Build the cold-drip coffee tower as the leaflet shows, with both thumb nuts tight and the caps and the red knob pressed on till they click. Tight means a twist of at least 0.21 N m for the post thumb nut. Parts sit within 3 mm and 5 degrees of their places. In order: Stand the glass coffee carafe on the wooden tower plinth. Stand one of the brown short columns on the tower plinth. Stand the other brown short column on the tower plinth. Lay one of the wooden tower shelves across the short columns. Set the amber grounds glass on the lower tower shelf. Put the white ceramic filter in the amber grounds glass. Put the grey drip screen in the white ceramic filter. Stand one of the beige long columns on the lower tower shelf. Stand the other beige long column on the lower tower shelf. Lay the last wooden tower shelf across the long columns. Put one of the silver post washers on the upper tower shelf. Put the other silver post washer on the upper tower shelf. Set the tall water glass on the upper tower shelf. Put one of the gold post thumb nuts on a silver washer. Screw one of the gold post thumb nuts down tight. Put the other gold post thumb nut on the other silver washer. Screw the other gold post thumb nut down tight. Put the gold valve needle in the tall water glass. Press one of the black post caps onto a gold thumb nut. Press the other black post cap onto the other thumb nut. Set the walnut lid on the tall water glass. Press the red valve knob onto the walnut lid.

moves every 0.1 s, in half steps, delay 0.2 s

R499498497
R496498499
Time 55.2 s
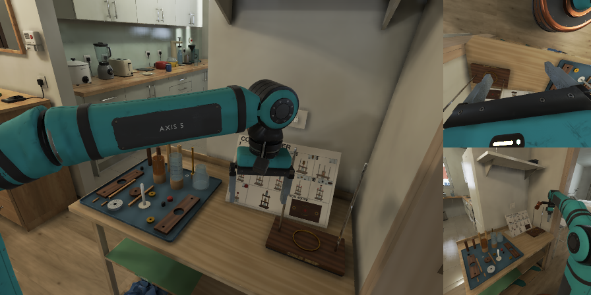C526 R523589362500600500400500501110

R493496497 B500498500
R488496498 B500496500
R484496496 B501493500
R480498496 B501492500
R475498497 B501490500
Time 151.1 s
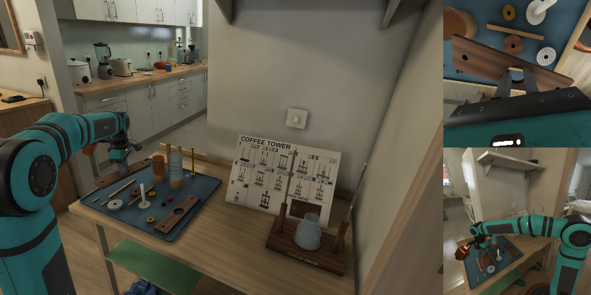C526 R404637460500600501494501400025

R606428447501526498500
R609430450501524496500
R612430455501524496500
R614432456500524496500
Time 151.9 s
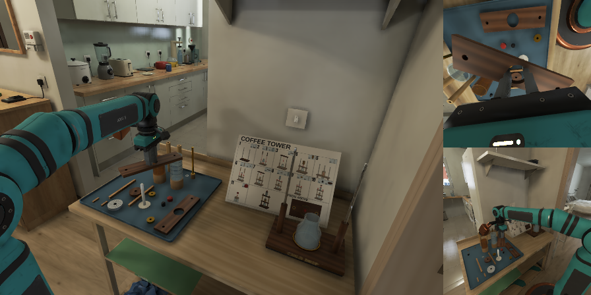C526 R441613443501600502464502407025

R618436462500524496500
R620436463500526496500
R620436463499526497500
R620436463499526497500
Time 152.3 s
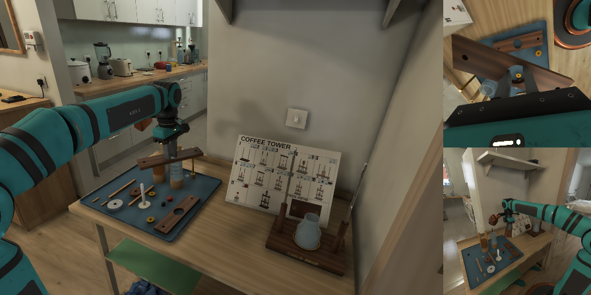C526 R462602436503600501451502413025

R618436462499524497500
R618436462500524496500
R618438462500524496500
R620440463500526496500
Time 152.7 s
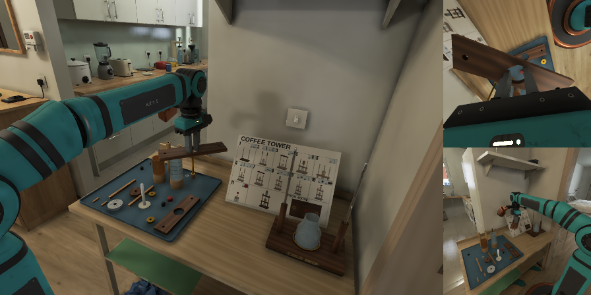C526 R482591430503600501438503422025

R620440461499526497500
R622442462499526497500
R622446462499524497500
R624450462499524497500
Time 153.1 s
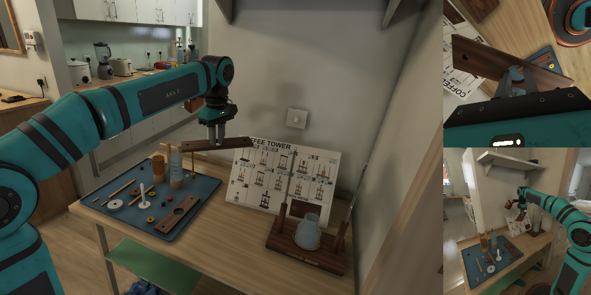C526 R503581423504600500427503432025

R625454461500524500500
R627458461500526500500
R627462461500526500500
R627466461500526500500
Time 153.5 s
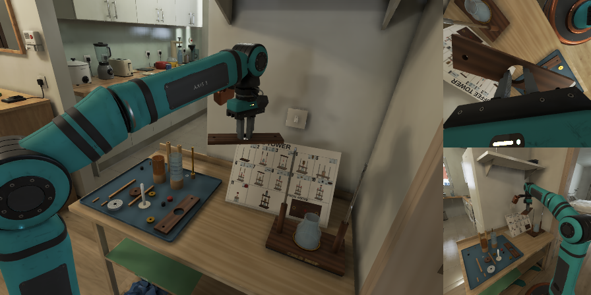C526 R525573416504600500417503444025

R629470460499526502500
R629474460499526502500
R629480460499526502500
R629486462500524500500
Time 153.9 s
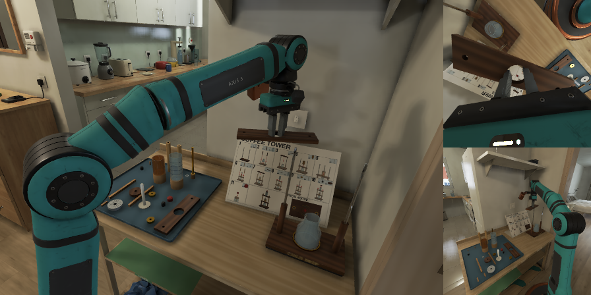C526 R547568410502600500409502458025

R625494461499524502500
R620502463501522503500
R596514469501518503500
R571526476502514501500
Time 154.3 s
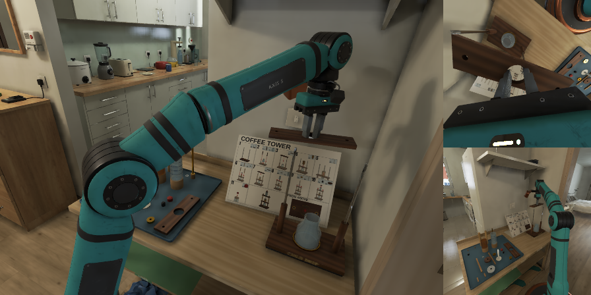C526 R569566403500600500404500472025

R537530487
R516530493
R503520497
hold
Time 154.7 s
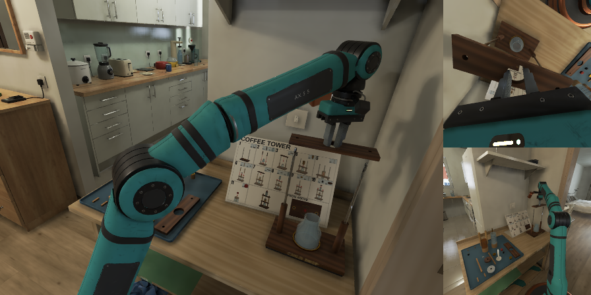C526 R579572400500600501402500478025

hold
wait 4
R494496498
hold
hold
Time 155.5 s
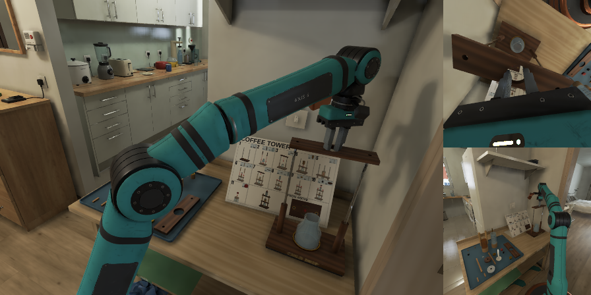C526 R579573400500600500403500478025

hold
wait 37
R496500499500504500500
R494504498500510500500
R494508498
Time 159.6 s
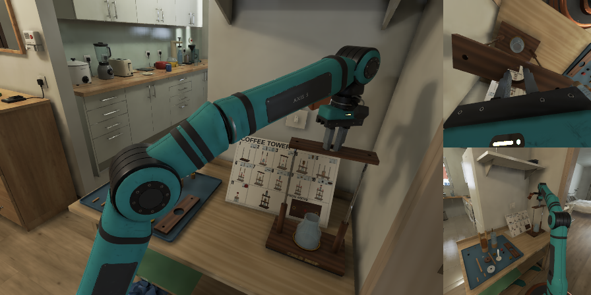C526 R579573400500600500403500478025

R497510497
R497510497
R499510497
R497506497
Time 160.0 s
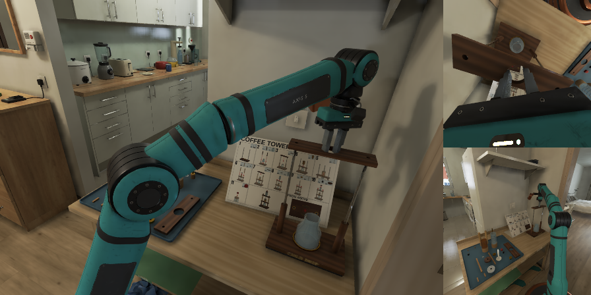C526 R579575400500600500402500482025

hold
hold
hold
hold
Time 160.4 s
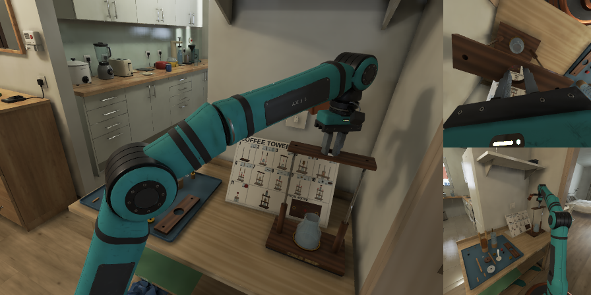C526 R579577400500600500402500482025

hold
R498512499
R498530499
R498558499
R497576497
R497596497
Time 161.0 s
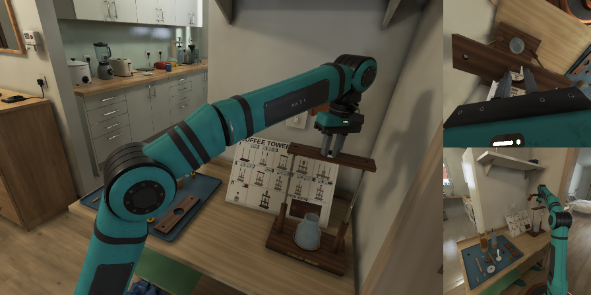C526 R579580400500600500402500482025

R498614499
R498616499
R498616499
R499616497
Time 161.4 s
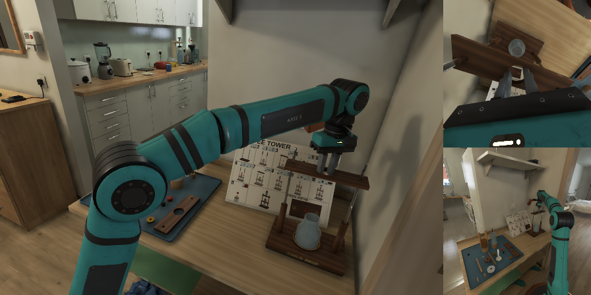C526 R579598400500600500402500482025

R499612497
R497598497
R496582499
R496558499
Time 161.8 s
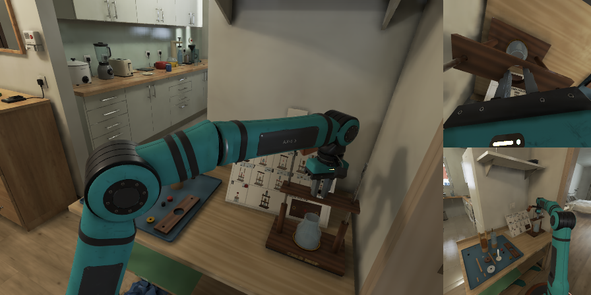C526 R579619400500600500402500482025

R498538499
R499516497
hold
R499498497
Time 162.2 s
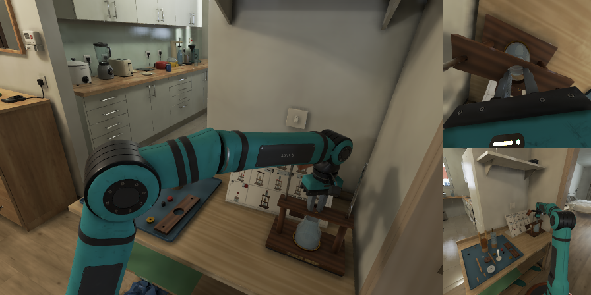C526 R579629400500600500402500482025

hold
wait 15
R498496499500502500490
hold
R498496499500500500496
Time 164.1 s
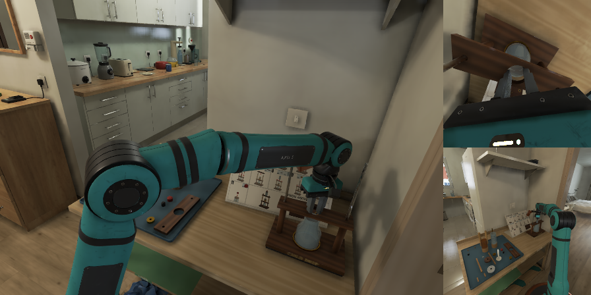C526 R579630400500600500402500482017

hold
hold
hold
R497480497
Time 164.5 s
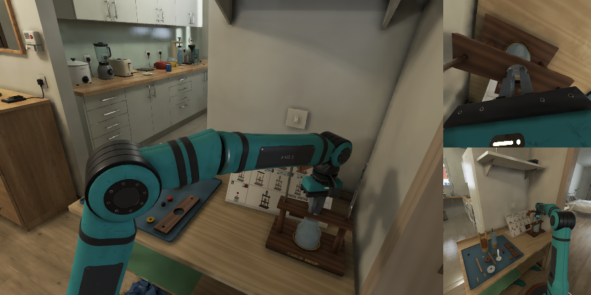C526 R579630400500600500402500482013

R498464499
R496446509
R494444528499500502500
R488448560497498503500
R481458587496496505500
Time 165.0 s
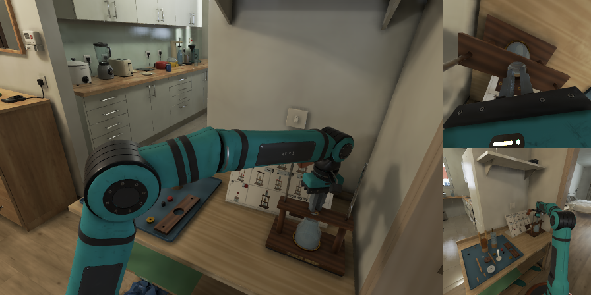C526 R579624401500600500402500482013

R470468611495496507500
R456474618497496507500
R442478617497496507500
R429480612500496506505
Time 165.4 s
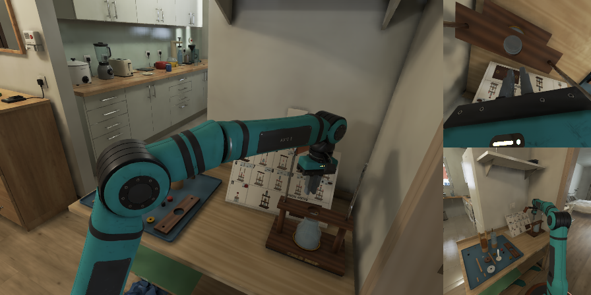C526 R575617417497600498402496480013

R414482604500496504500
R405486596501498503509
R396488586
R390490578502498501508
